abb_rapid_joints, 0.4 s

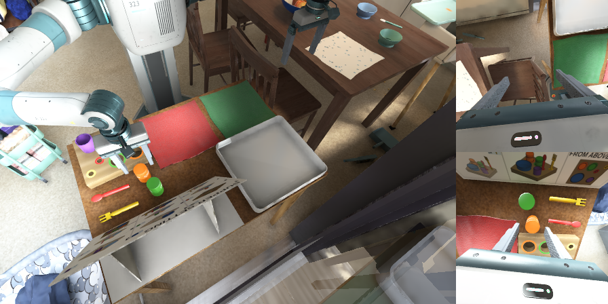R joints 92 48 -87 104 92 -94 61, 597 -273 92, 0 0 -100, -9 -100 0, 69. L joints 123 67 -107 110 106 -98 43, 512 417 209, 0 0 -100, 0 -100 0, 128. Torso joints 561. Base. Camera 1026 -227 750, -43 30 -85, 51 86 5
T_ROB_R: MoveAbsJ [91.5,47.9,-86.5,104.3,92.2,-94.2,61.4], vmax, fine, tool0;
T_ROB_R: g_MoveTo 68.6;
T_ROB_L: MoveAbsJ [122.6,66.6,-107.3,110.3,106.2,-97.6,42.9], vmax, fine, tool0;
T_ROB_L: g_MoveTo 128.0;
Set_torso [561.4];
Set_base [0.0,0.0,0.0];

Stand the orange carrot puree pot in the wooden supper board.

T_ROB_R: MoveAbsJ [90.0,48.3,-87.0,104.5,90.7,-92.7,61.2], vmax, fine, tool0;
T_ROB_L: MoveAbsJ [122.6,66.5,-107.3,110.3,106.2,-97.6,42.9], vmax, fine, tool0;
